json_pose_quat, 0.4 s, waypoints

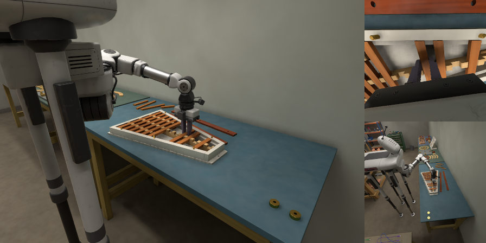R 630 -39 45, 1 0 -100, 1 -100 0, 21. Base. Camera -29 -609 468, 68 62 -39, 67 -74 -1
{"arm": {"position": [0.630, -0.039, 0.045], "rotation": [0.000, -1.000, -0.005, -0.003], "gripper": 0.021}, "base": [0.000, 0.000, 0.000]}

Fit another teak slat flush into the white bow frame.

{"arm": {"position": [0.630, -0.039, 0.054], "gripper": 0.033}}
